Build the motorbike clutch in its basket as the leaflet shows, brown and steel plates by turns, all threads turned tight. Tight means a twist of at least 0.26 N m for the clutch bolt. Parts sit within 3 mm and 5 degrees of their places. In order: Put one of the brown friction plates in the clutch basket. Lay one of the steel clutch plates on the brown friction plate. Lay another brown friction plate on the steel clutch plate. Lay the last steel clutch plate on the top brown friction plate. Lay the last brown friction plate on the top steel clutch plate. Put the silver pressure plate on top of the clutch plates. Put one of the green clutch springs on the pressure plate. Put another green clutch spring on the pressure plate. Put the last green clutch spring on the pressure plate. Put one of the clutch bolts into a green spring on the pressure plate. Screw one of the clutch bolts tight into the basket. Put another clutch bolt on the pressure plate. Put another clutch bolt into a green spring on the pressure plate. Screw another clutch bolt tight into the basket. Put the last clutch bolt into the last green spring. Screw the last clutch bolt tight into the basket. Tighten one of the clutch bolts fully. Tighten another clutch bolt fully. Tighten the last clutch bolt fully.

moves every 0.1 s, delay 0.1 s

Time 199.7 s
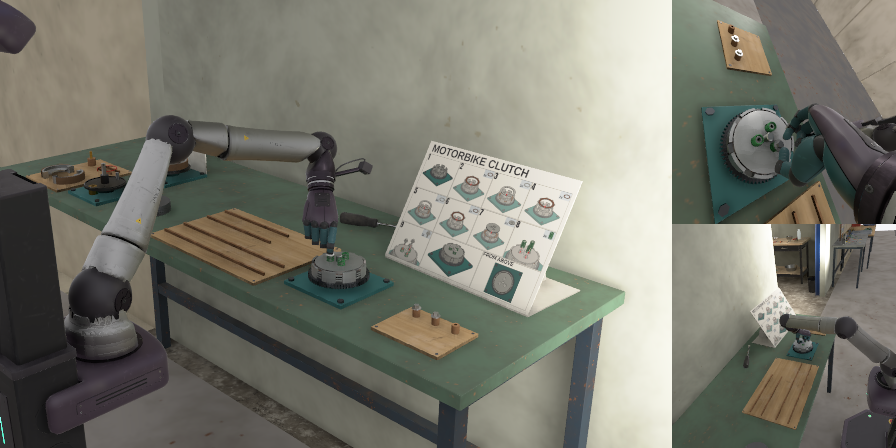C521 R496676674500600500504500400005t515532606i519560606m506545563r489544556l478542551e416609661

Rt502499501i499502501m500500506r501496505l501498504
Ri499502501m500500506r500498505l501498506
Rm500500502r500500502
Rm500500502r500500502l500500504
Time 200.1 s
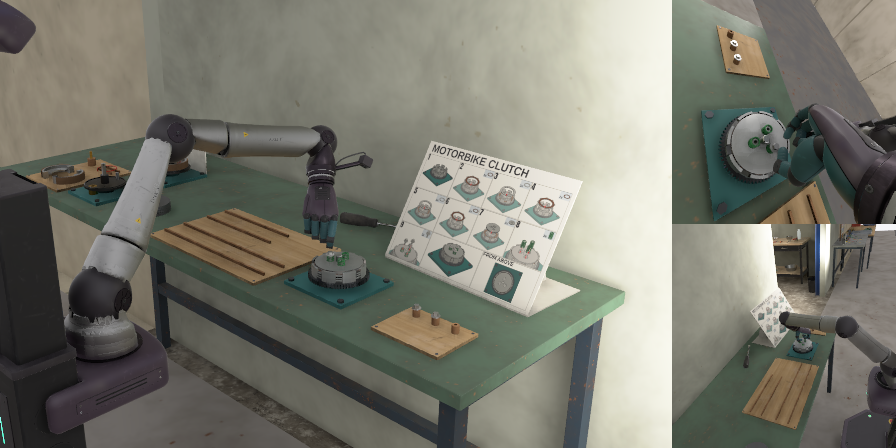C521 R496673674500600500504500400006t517531606i518562608m506544571r490540563l479539557e416609660

Rm500500502r500500502l500500502
hold
Rm500500502r500500502
hold
Rm500500501
R502501497500498500500t500495500i499505500
R505501494500493500500
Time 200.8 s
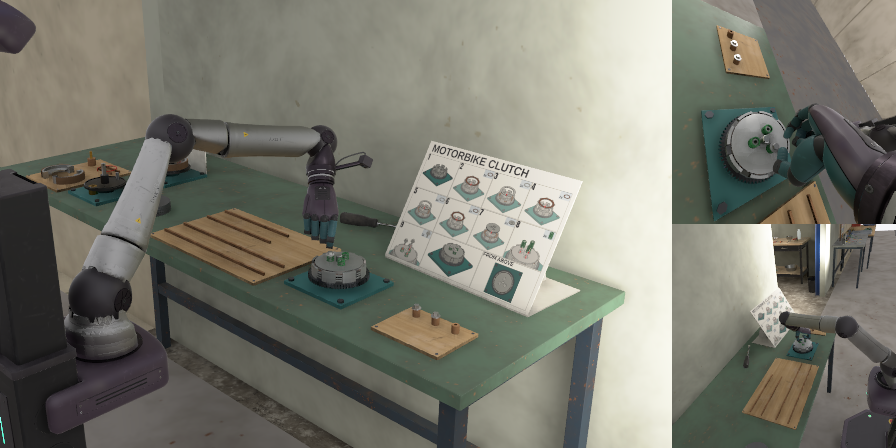C521 R496673674500600500504500400007t517531606i518563608m507543574r490540566l478539559e416609660

R511502489500485500500
R518503482500475500500
R524503477500467500500
R528503473500462500500
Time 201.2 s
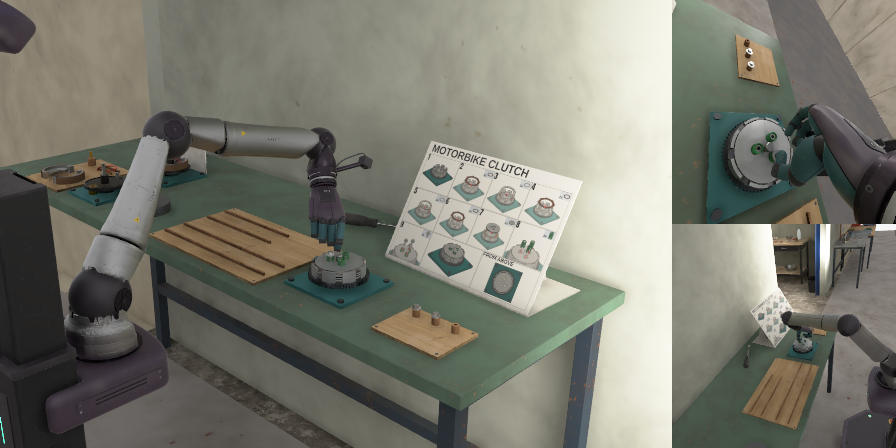C521 R500674671500600500522500402014t517526606i517568608m507543574r490540566l478539559e415607658

R530503472500459500500
R530504471500459499500
R530504471500458499500
R530504471500458499500
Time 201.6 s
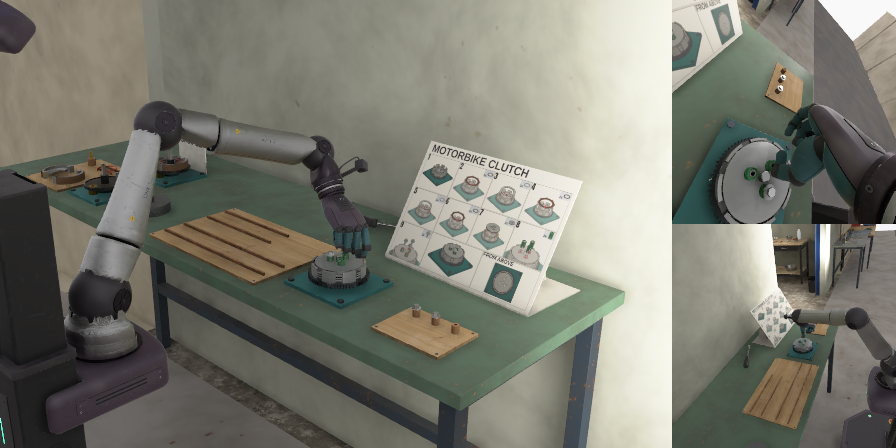C521 R510675662499600500562500421014t517526606i517568608m507543574r490540566l478539559e413600650

R530503470500458499500
R530503471500459499500
R531503471500459499500
R531504471501459499500
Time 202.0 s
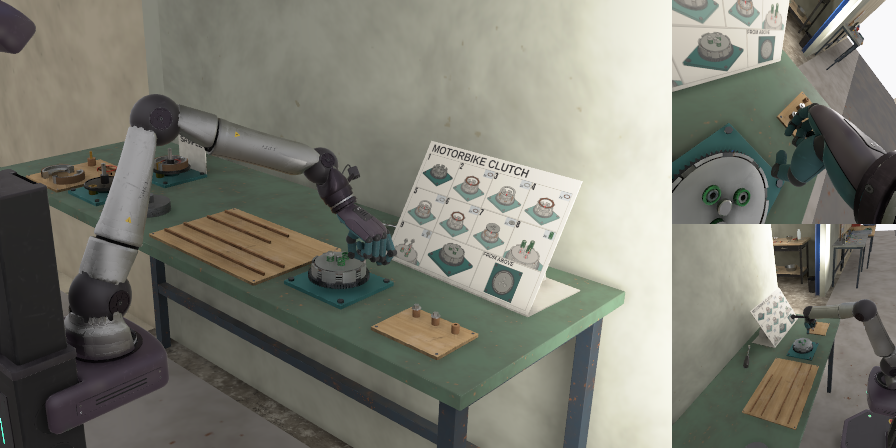C521 R520676653499600500591500458014t517526606i517568608m507543574r490540566l478539559e414594639

R531504470501459500500
R531503470501459499500
R531502470501459499500
R531502470501458499500
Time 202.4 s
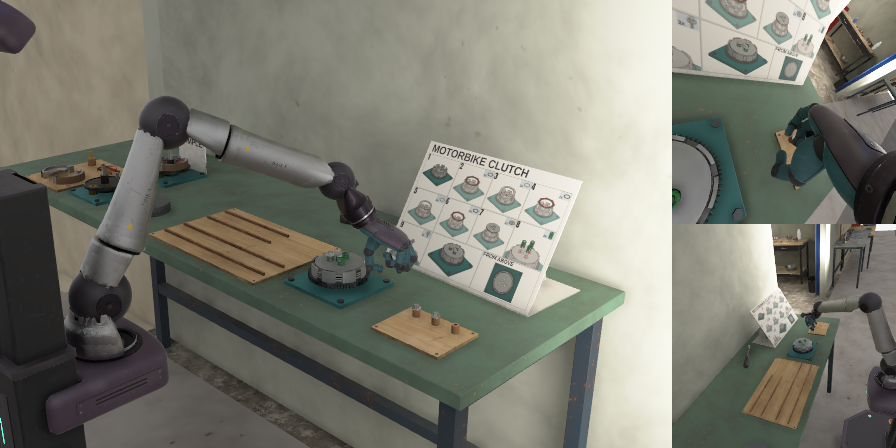C521 R529677645499600499600501502014t517526606i517568608m507543574r490540566l478539559e422592625

R532502470501458499500
R532502470501458499500
R531504471502461499500
R529507472502466499500
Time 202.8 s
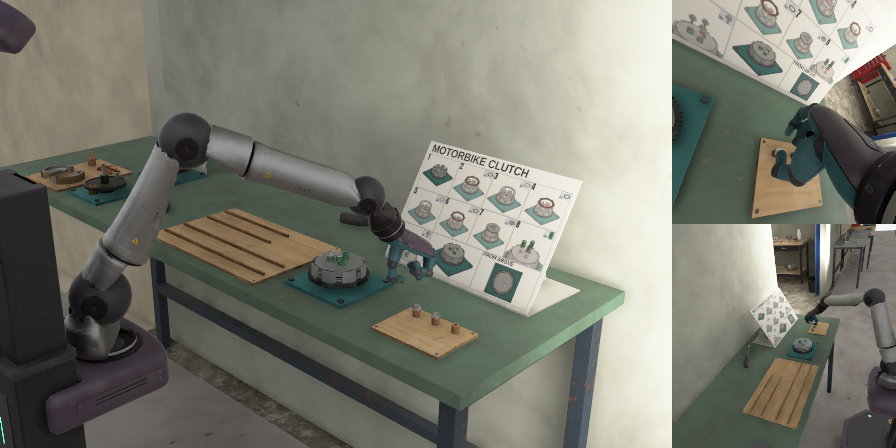C521 R540678636499600499588501547014t517526606i517568608m507543574r490540566l478539559e434595606

R526512475502474499500
R522519478501483499500
R517522483
R513520487
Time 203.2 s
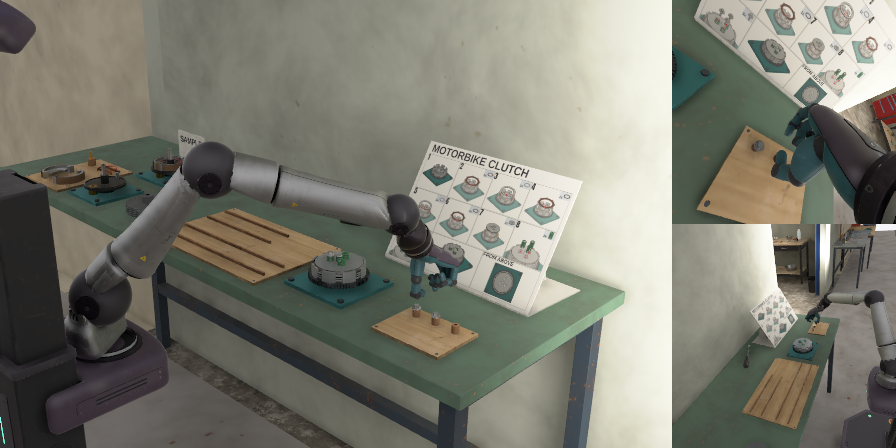C521 R548682628500600500572500570014t517526606i517568608m507543574r490540566l478539559e446605594

R508514492500499500500
hold
hold
hold
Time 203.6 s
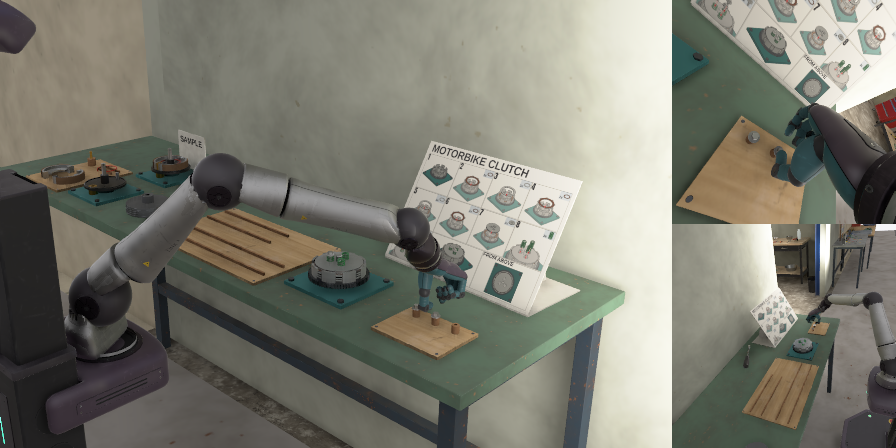C521 R551686625500600500570500571014t517526606i517568608m507543574r490540566l478539559e450609591

hold
R500504497
R500507494
R500512491
R500514491
R500514494
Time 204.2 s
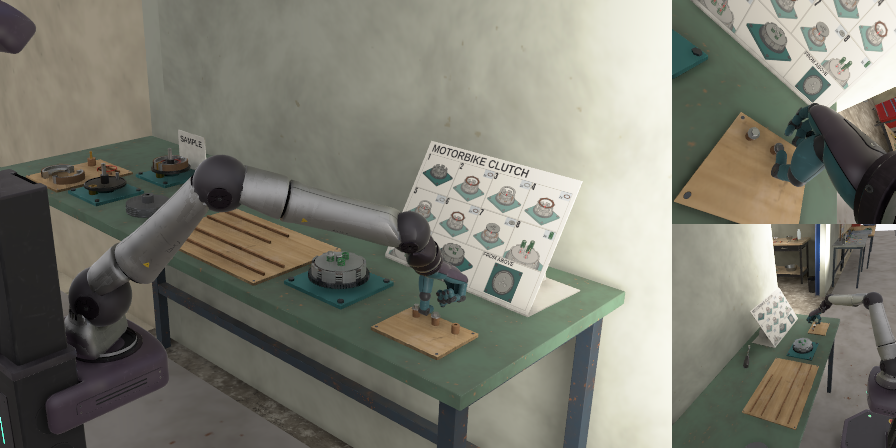C521 R551688624500600500570500571014t517526606i517568608m507543574r490540566l478539559e451610590

R500511496
hold
hold
R499502500
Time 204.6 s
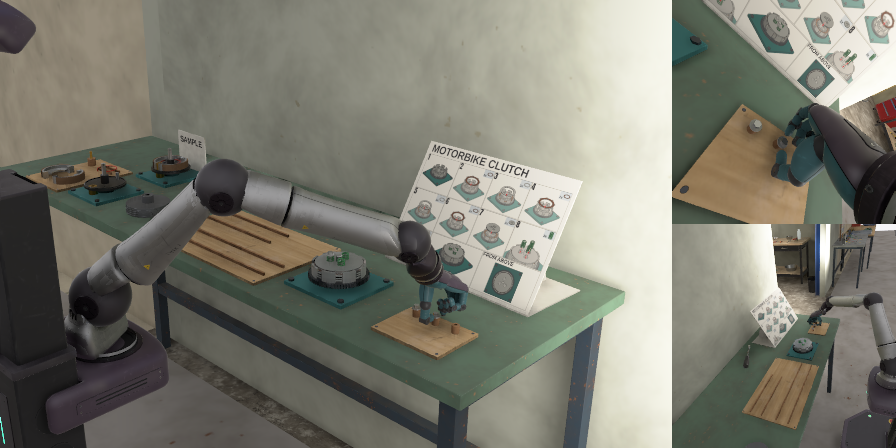C521 R551692622500600500570500571014t517526606i517568608m507543574r490540566l478539559e452611589

Rt501505500i501495500
hold
Ri501495500
Rt500502500i501495500
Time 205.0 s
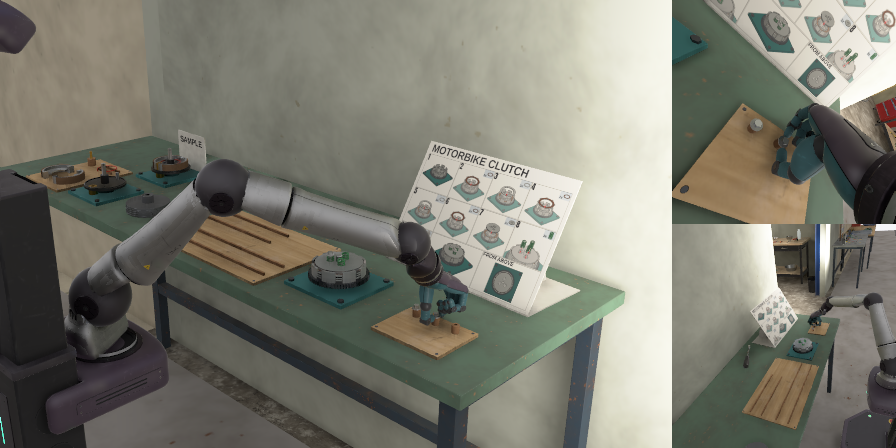C521 R551692622500600500570500571008t518530606i518564608m507543574r490540566l478539559e452611589

Ri501495500
Rt500497500i500499499
Rt500500499i500497498m500500499r500500499l501500499
Rt500503498i500495497m500500497r500500497l501500497
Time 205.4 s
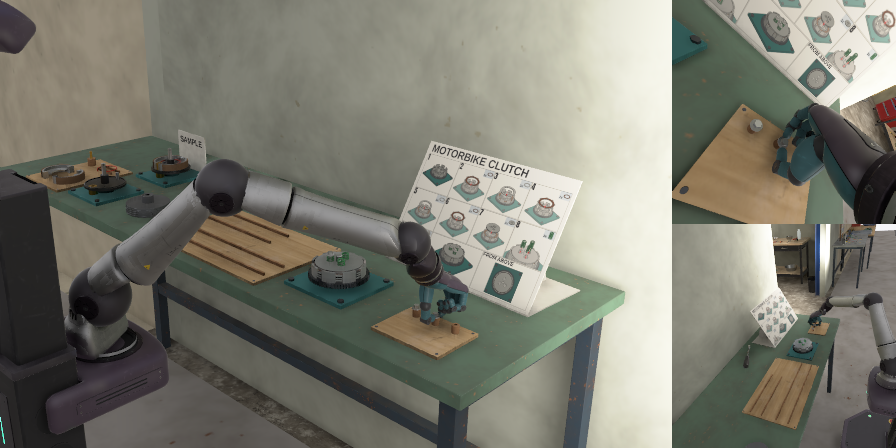C521 R551692622500600500570500571008t518530606i518562608m507543574r490540566l478539559e452611589

Ri501495497
Rt500505498i501493497m500500497r500500497
Rm500500497r500500497l501501497
Rm500500497
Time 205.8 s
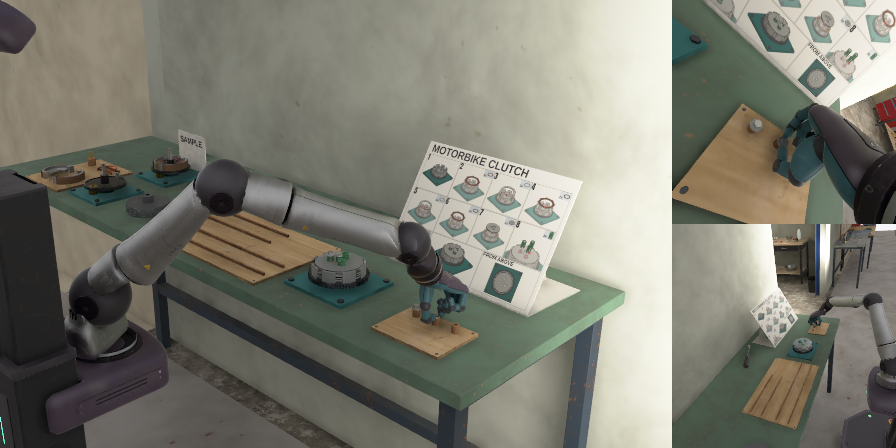C521 R551692622500600500570500571005t518532605i518560607m507543571r490540563l479539556e452611589

Ri501494498m500500497r500500497
Rm500500497r500501497l500500498
Rm500500497l500500498
R499501500
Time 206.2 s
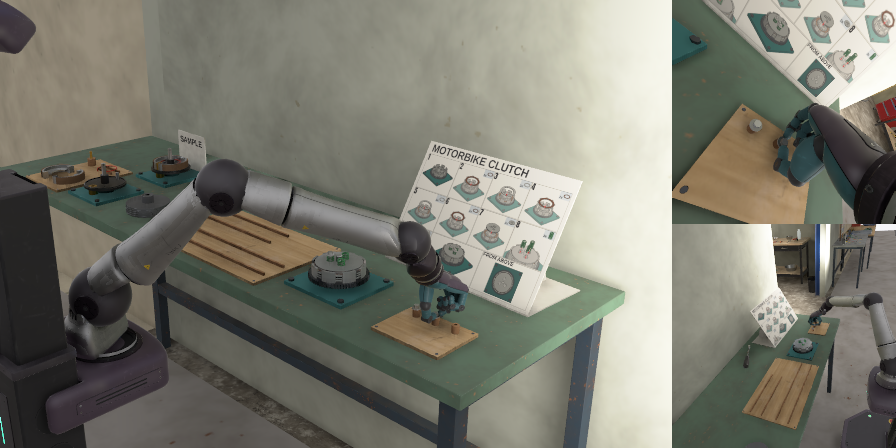C521 R551692622500600500570500571003t517534605i518561608m507544567r490541559l479540553e452611589

R499498500t501499501i501495498m500501498r500501498l500501499
R499494501
R498487501m500501500r500501500l500501500
R494478504
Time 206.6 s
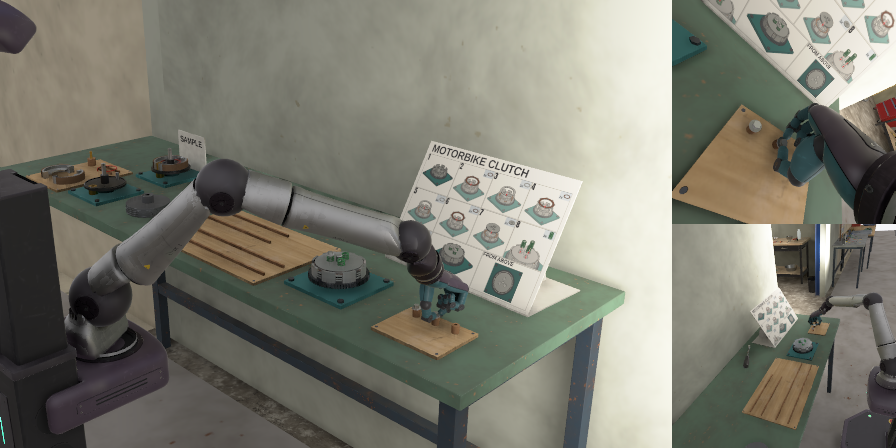C521 R552691622500600500570500571005t517533606i518560608m507544564r490542557l479541552e452611589

R490470508
R482466517t501502499m500499501r500500501l500500501
R474468525t500504499i500496499
R464475534t500504498m500500501
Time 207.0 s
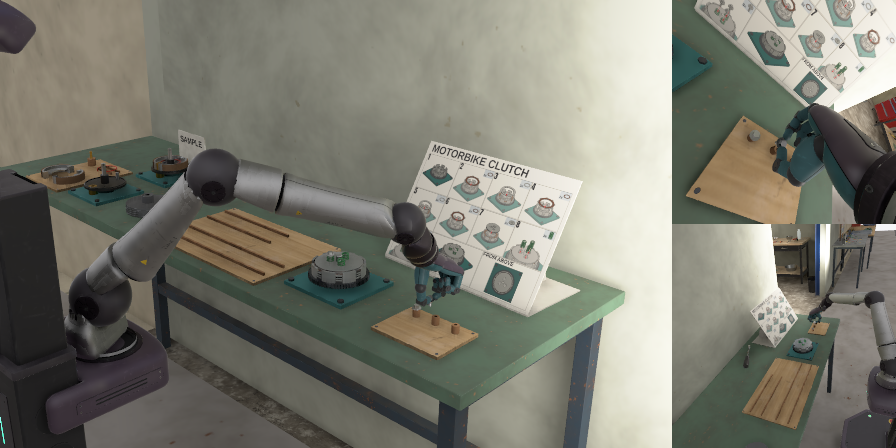C521 R548682625500600500570500571004t518532607i518558607m507544565r490542558l478541553e448607591

R456483542
R451489547
R448492550
R447494551
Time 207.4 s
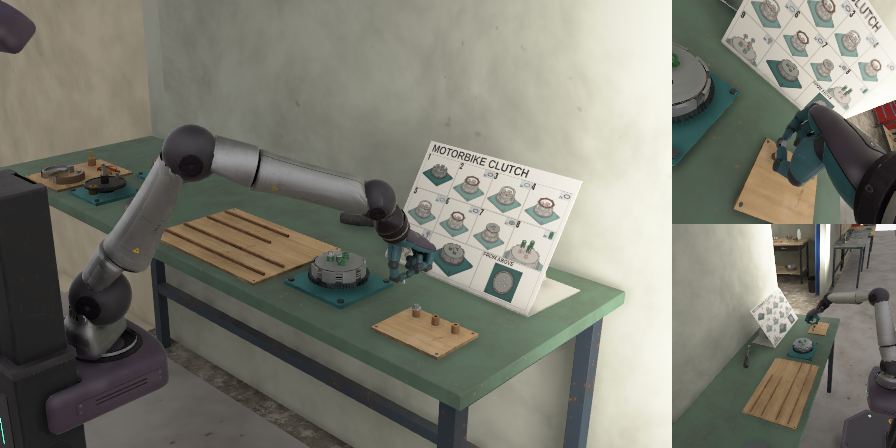C521 R534676639500600500570500571004t518532607i518558608m507544566r490542559l478541553e438598596

R446495552
R447495550
R449496548
R455498543
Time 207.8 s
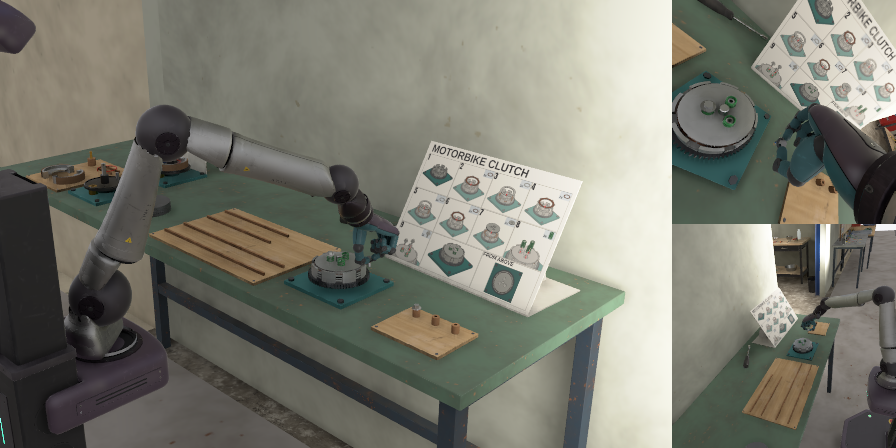C521 R517674655500600500570500571004t518532607i518558608m507544566r490542559l478541553e426591602

R463501536
R473504526
R482507516
R489509509
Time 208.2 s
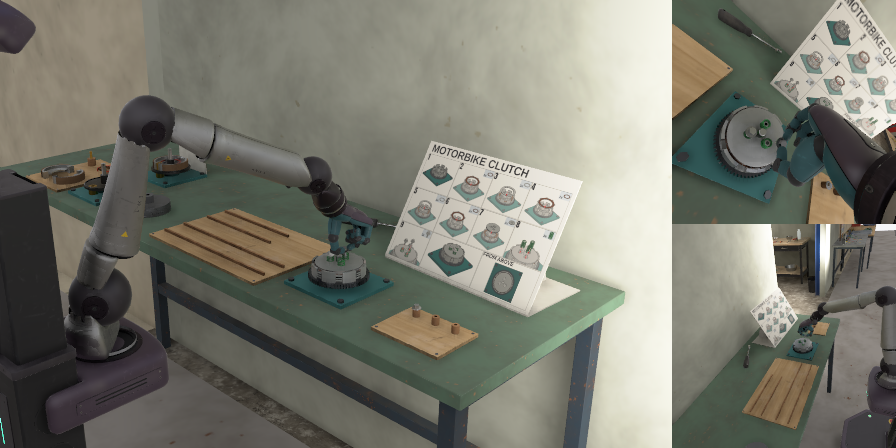C521 R506674666500600500570500571004t518532607i518558608m507544566r490542559l478541553e417587606

R494508505
hold
R498503502
hold
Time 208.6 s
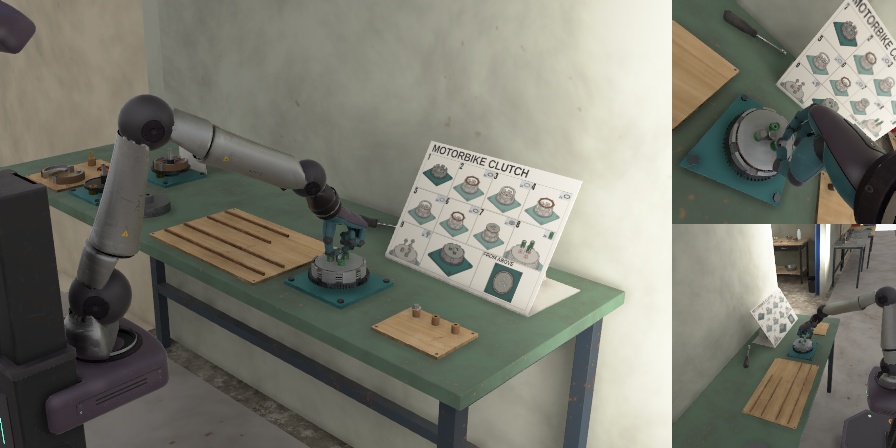C521 R503676668500600500570500571004t518532607i518558608m507544566r490542559l478541553e417587607

hold
hold
R500501499
hold
hold
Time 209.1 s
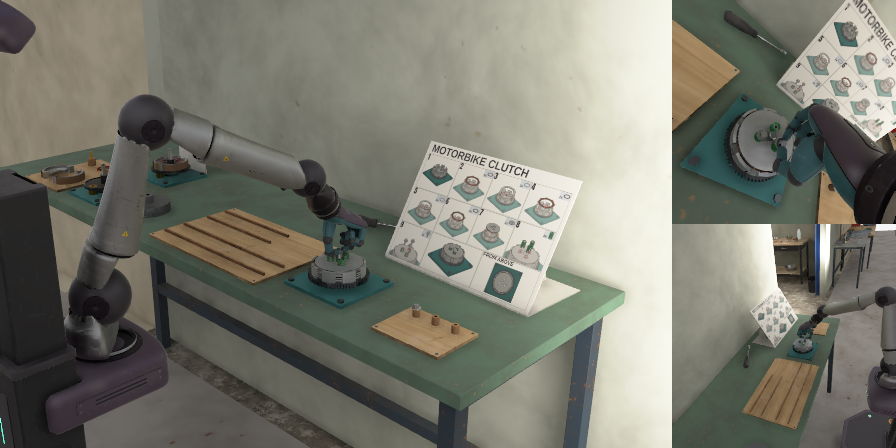C521 R503676668500600500570500571004t518532607i518558608m507544566r490542559l478541553e417587607

R500501500
R501502501
hold
R501503501
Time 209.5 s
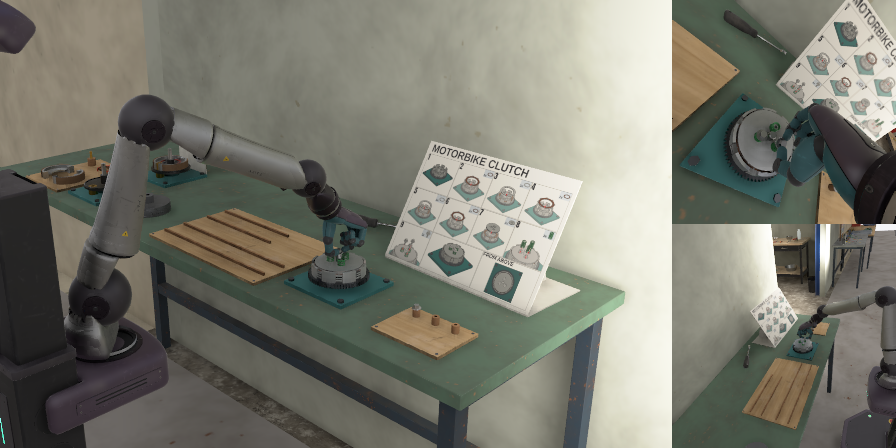C521 R503677668500600500570500571004t518532607i518558608m507544566r490542559l478541553e417587607

hold
hold
hold
Rt500503499i501497499
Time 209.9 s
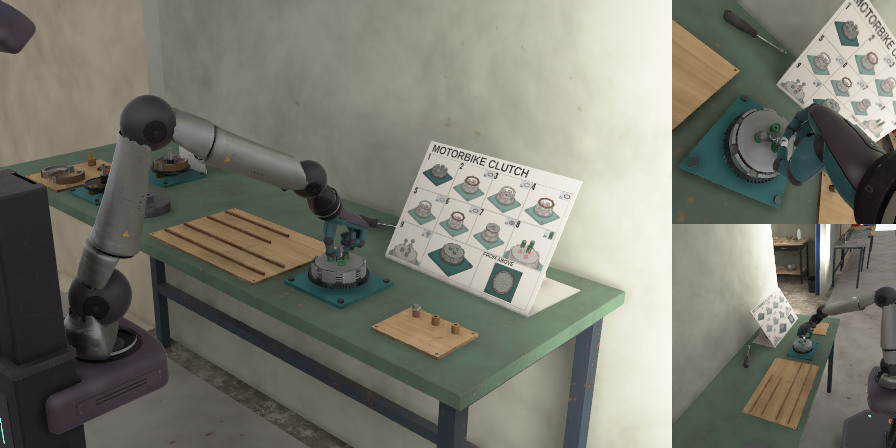C521 R504677669500600500570500571001t518534606i519556607m507544566r490542559l478541553e418588607

R499501499t500503499i501497499m500500499r499500499
Rt499502501i500497501m500499508r500498507l501498507
Rt499503502i500497502
R500501499
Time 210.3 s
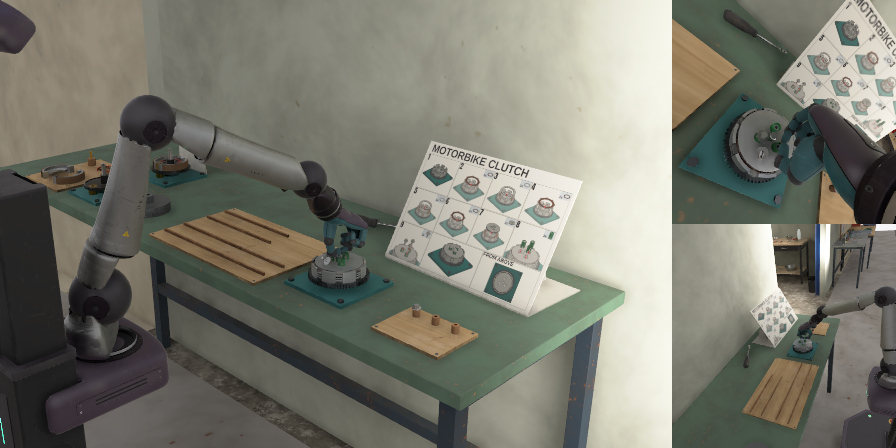C521 R504677669500600500570500571000t518538605i520553606m507544567r490541560l479540554e418588607

Rt500504501i500499500
Rt500505500
R500501500t500502498i500497498l500500499
Rt501501498m500500498r500500498l500500498
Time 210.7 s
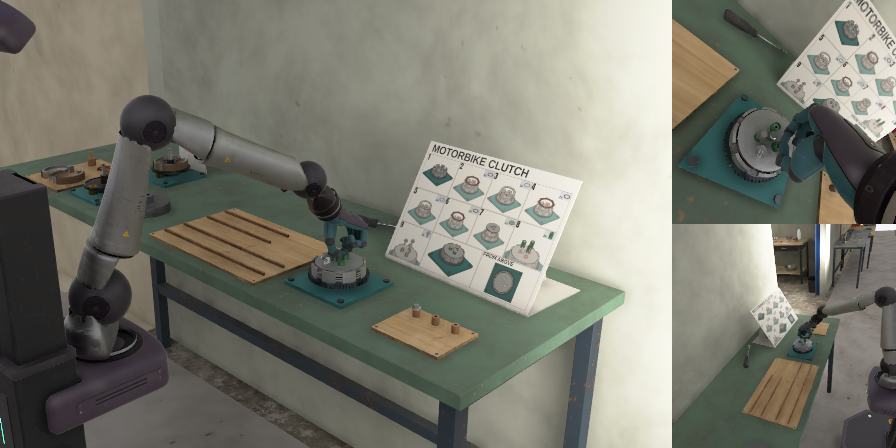C521 R504677669500600500570500571000t517540607i519552608m507543574r490540566l479539560e418588607

R500503500t501501498i501496498m500500497r500500497l500500497
R500505499m500500497
R500506499m500500497r500501498l500501498
R500506499500501500500r500501498l500501498
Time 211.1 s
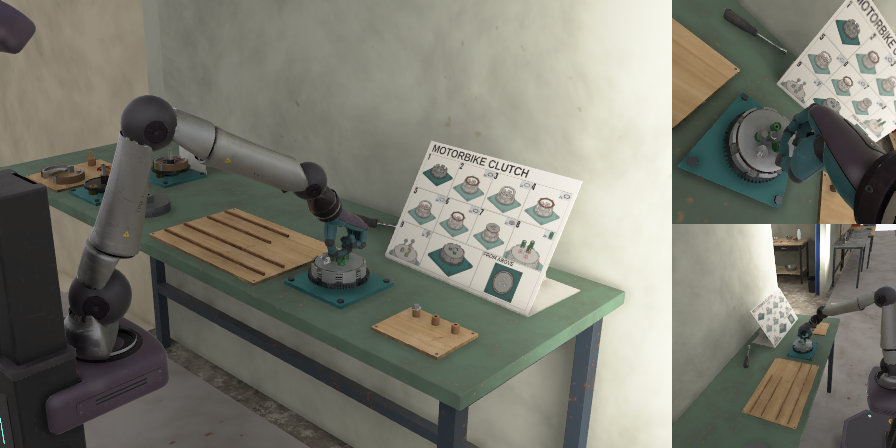C521 R504678669500600500570500571000t518540606i519551608m507543571r490540563l479539557e418588607

R500505499500512500500m500500498
R499504498500526500500
R499502499500537500500t500502499i500498499
R498501499500542500500r499500499
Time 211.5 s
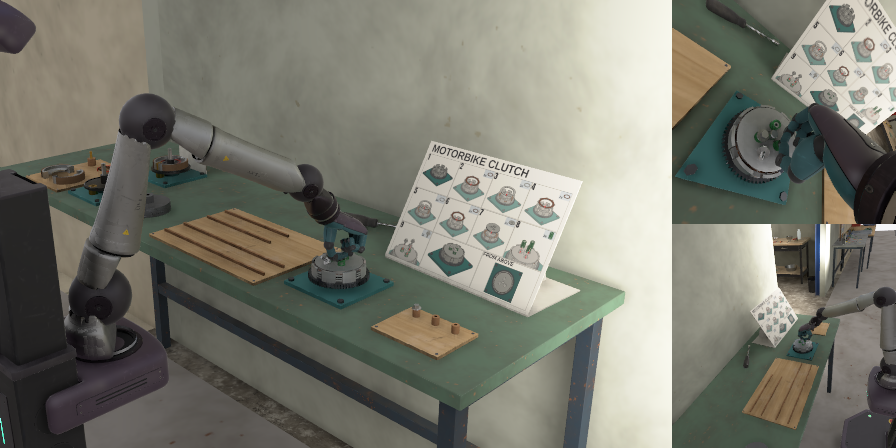C521 R504680668500600500581501559000t518540606i520551608m507543569r491541561l479540555e417587610

R499500499500544500500
R499500499500545499500t500501499
R499500499500549499500
R499500499500555499500i500499499
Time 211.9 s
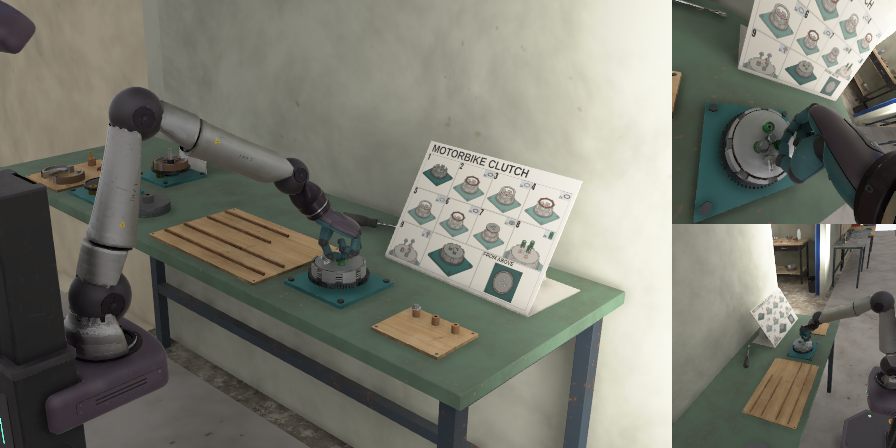C521 R503680668499600500599501515000t517539606i519551608m507543568r490541561l478540555e409587621

R499500500499561499500
R499500500499566499500
R499500500499568499500
R498501500499569500500
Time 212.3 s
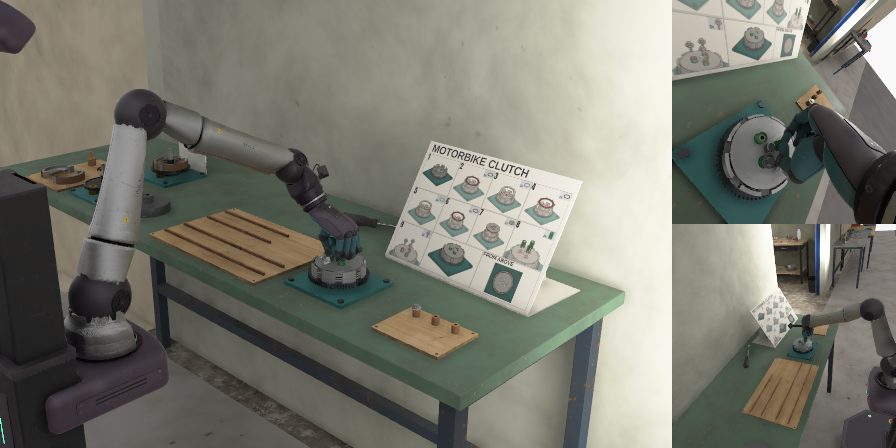C521 R503679668500600501587500450000t517539606i519551607m507543568r490541561l478540555e408591636

R498502501500570500500
R497502502500570501500e540543542
R498502502500558501500
R498503501500537502500
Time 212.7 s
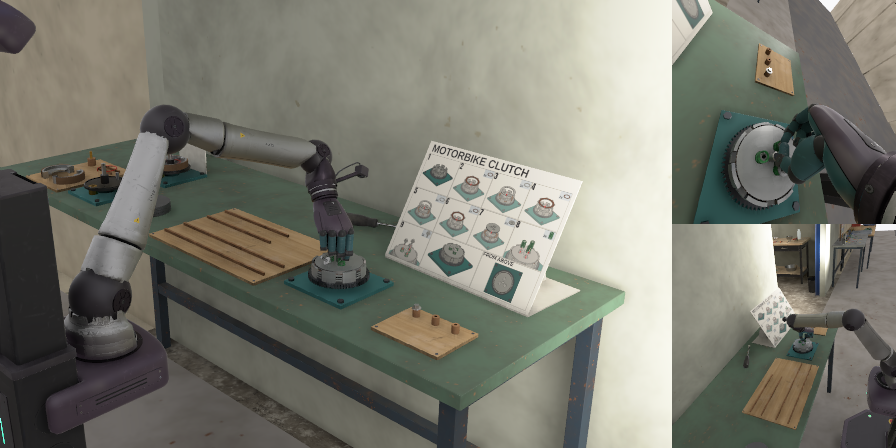C521 R503679668501600500527500404000t517539606i519551607m507543568r490541561l478540555e415602652

hold
R499502499500506501500
hold
hold
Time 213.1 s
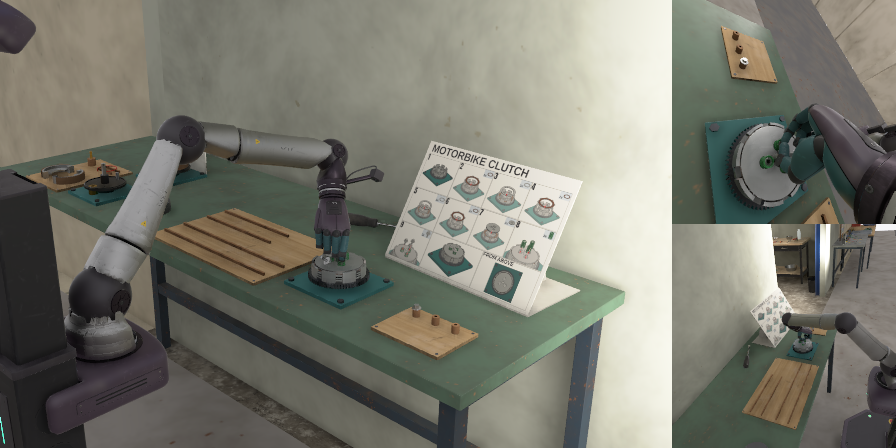C521 R503680669500600500505500400000t517539606i519551607m507543568r490541561l478540555e422608656

hold
Rt500499500i500502500m499500501r500500501l501500501
Rt500493502i499509501m499500502r500500502l501499502
Rt500491500i498513500m500500505l500499504
Rt500491500i498511500m500500505r500500502l500499503
Rm500500502r500500502
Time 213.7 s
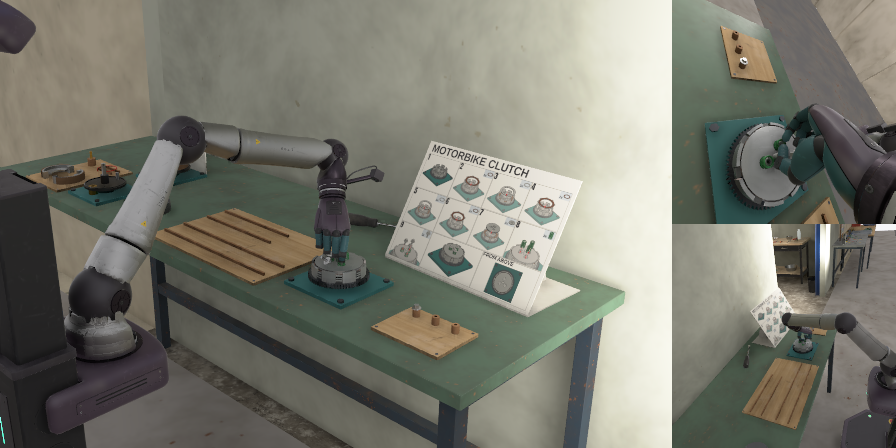C521 R503680669500600500504500400002t517535606i518559608m506543571r490541562l479539557e422609657

Rt500496500m500500501r500500502
Rt500498501i500501500r500500502
Rr500500502
R500497499
R500495499500496500500t500504500i500496500
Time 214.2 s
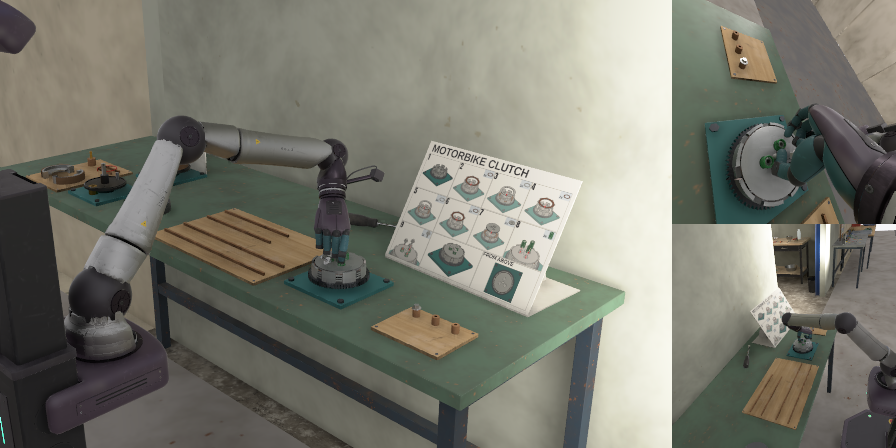C521 R503679669500600500505500400011t517528606i518565608m506543574r490540566l478539559e422608656

R500494499500477500500t500502499i500498499
R500497498500454500500t501506498i501495498m500500498r500500498l500501498
R500499498500436500500t500503500i500498500m500500501r500499500l500500501
R500500498500428500500t500501500i500498500m500501500r500499500l501500500
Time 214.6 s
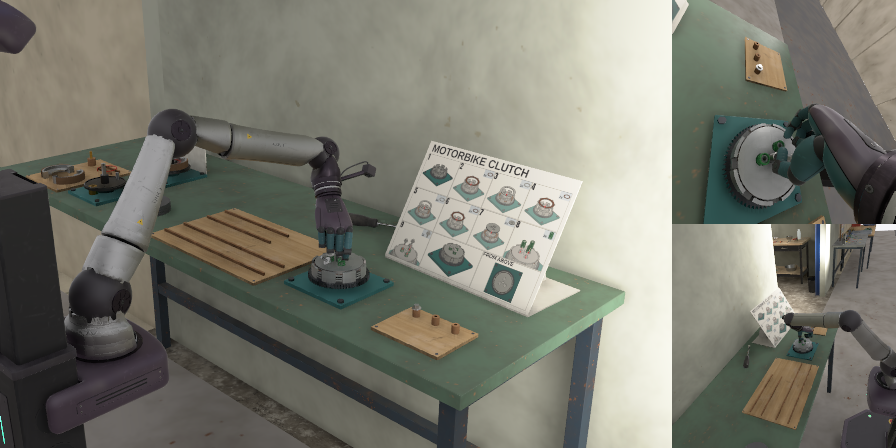C521 R503678668500600500532500405005t518532605i518561607m506543573r490540565l478539558e418604654

R500501499500426500500t501503498i501495498m500500498r500500498l501500499
R500501499500426500500t500499500i500499500m500500501r500501500l501500500
R500501499500430499500t500503499i500496499m500500499r500501499l500500499
R500500499501436499500t499499502i499503502m500500502r500500502l500500502
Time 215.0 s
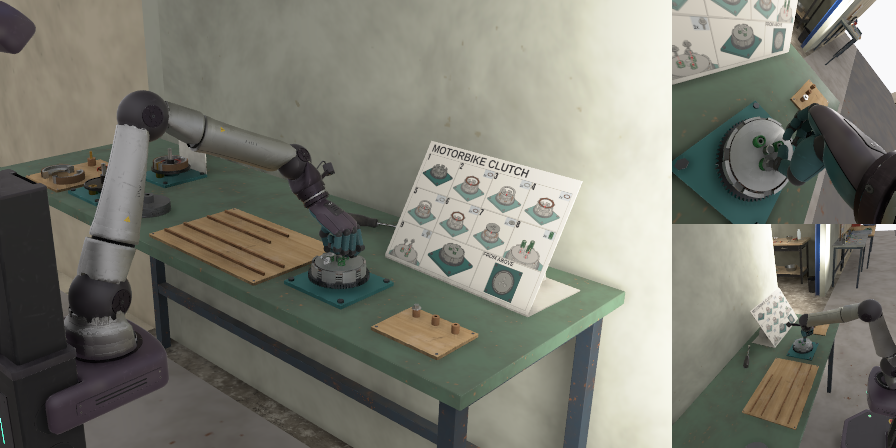C521 R503678668499600500591501459002t518534605i518559606m507543573r490540565l479539558e408592638

R500500500501442499500l500500501
R501500500501448499500t500498501
R502500499501452499500
R502500499501455499500
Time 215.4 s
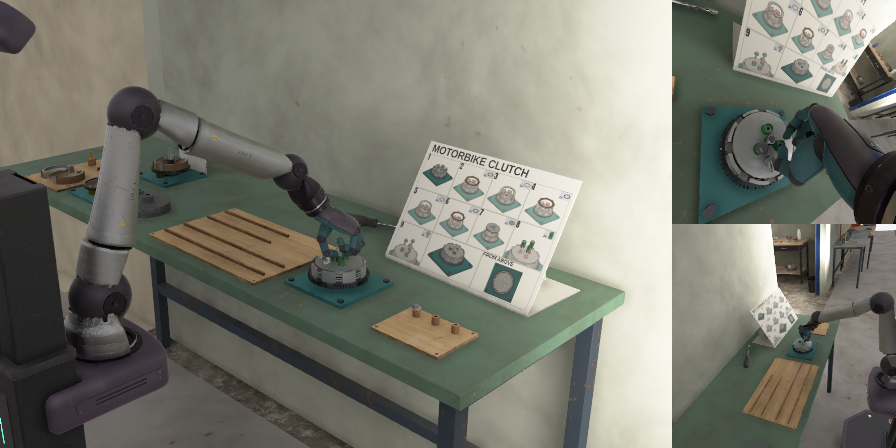C521 R503678668499600499598501522004t517533606i518561608m507543574r490540566l479539559e408587623

R502500499501455499500
R502500500501455499500
R502500500501453500500
R501499501501447500500
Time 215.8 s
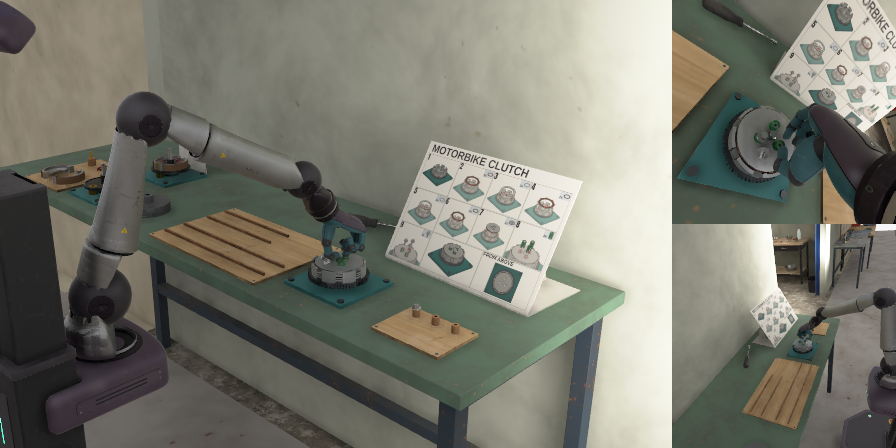C521 R504679668500600499575501566004t518533606i518561608m507543574r490540566l479539559e415587612

R501499502502438500500
R501499502502431501500e562531468
R501500501502426501500
R500500500502425501500
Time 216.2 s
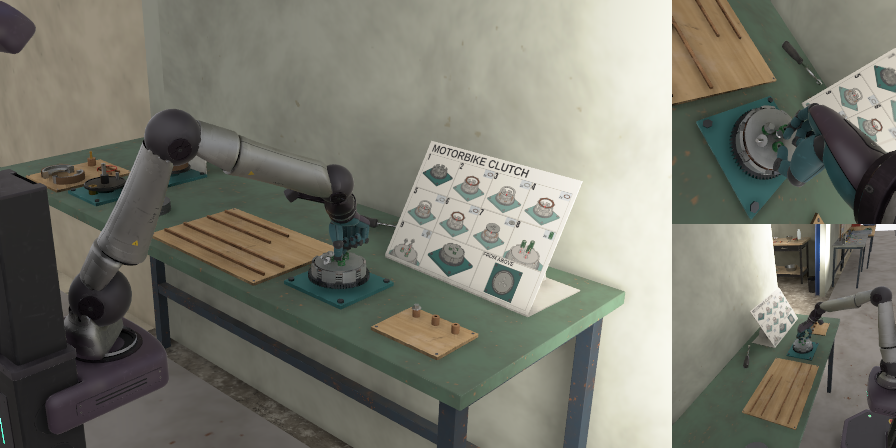C521 R504678669500600498517501599004t518533606i518561608m507543574r490540566l479539559e429593602

R499501500501425501500
R499502500501425501500
R499503500500426501500t500502500i500498500
R499504499499442502500t500505500i501495500
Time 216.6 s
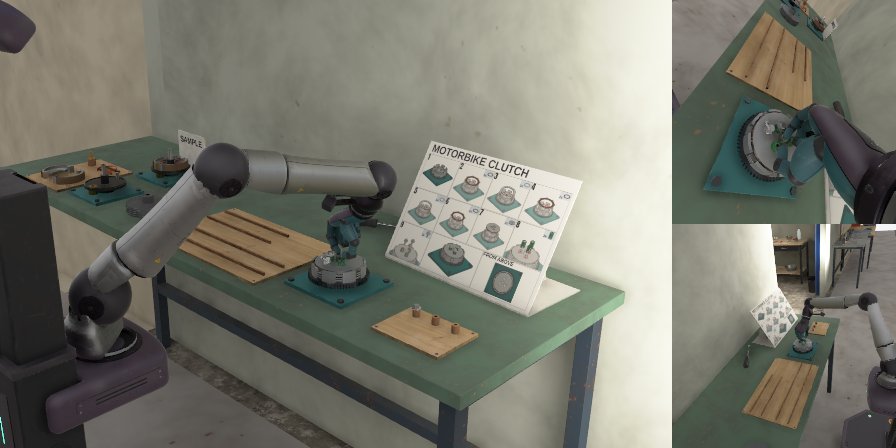C521 R504678670501600500438500578004t518533606i518561608m507543574r490540566l479539559e450607601

R499503499499464502500
R499502498i501495500
Ri500495500
Rt500501500i500495500
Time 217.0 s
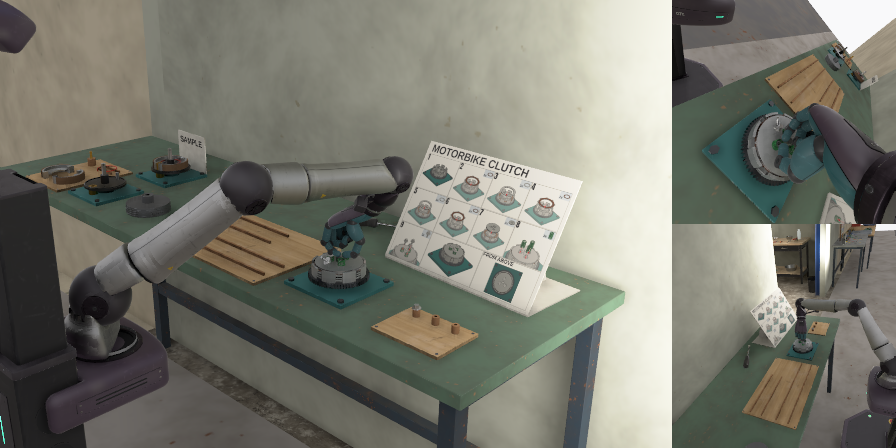C521 R504679670500600500412500547000t518538606i519555608m507543574r490540566l479539559e459618609

Rt500501500
Rt500503500
R499501499500501500500t500504500
R499501499500517499500t500504500
R500501499500539499500t500501499i501497498r500500499
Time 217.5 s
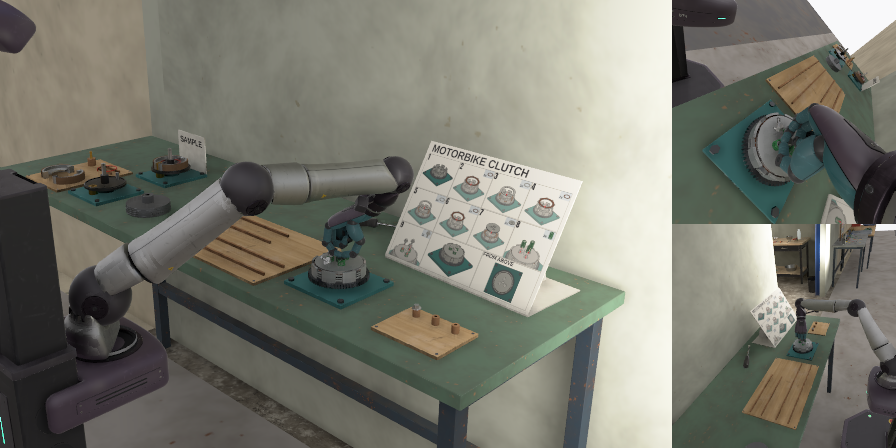C521 R504679670499600500411499546000t518540607i519552608m507543574r490540566l479539559e460618609

R500500498500559499500t500501498i501496498m500500497r500500497l500501498
R501500498500570500500l501500497
R500500498501575500500m500500497r500500497l501500497
R500500497501576500500m500500497r500501498l500501498
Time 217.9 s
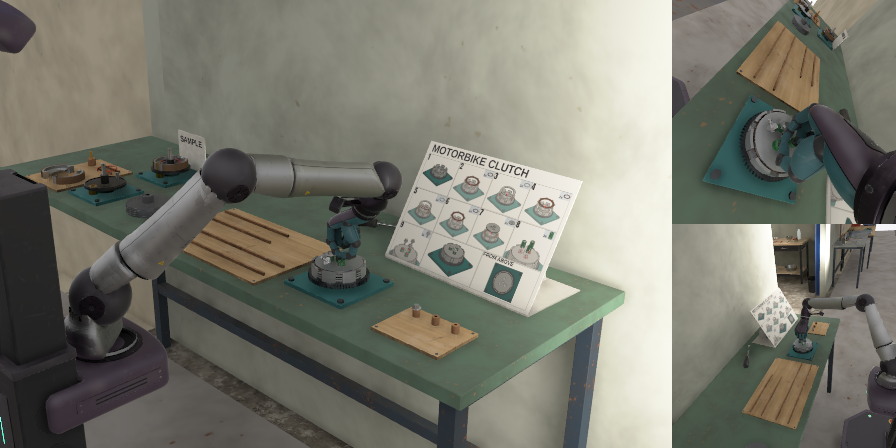C521 R504679670500600499446501584000t517540606i520551608m507543572r490540564l479539558e451608601

R500500497501576500500r500501498
R500501496501576499500l500501499
R500501497501570499500
R499500497501561499500m500501499r500500499
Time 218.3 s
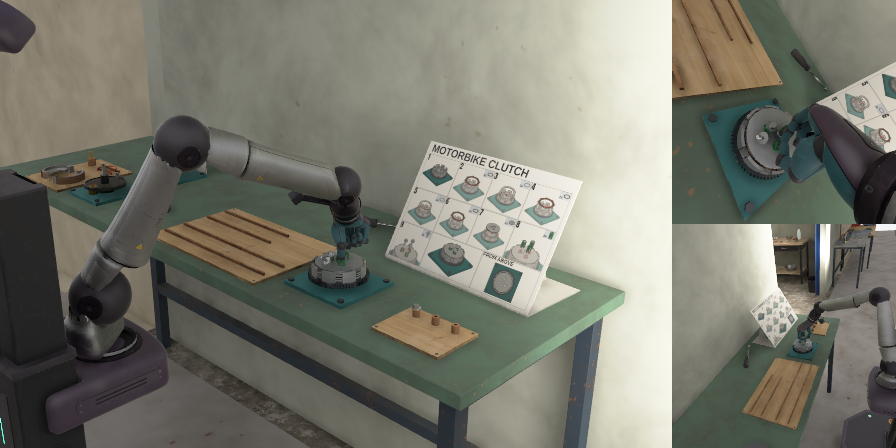C521 R504679669499600499526501596000t517540606i520551608m507543569r490541561l478540556e431593601

R499499498501553499500
R499499499500548499500i500498499
R498499500500546499500
R499499500500545499500
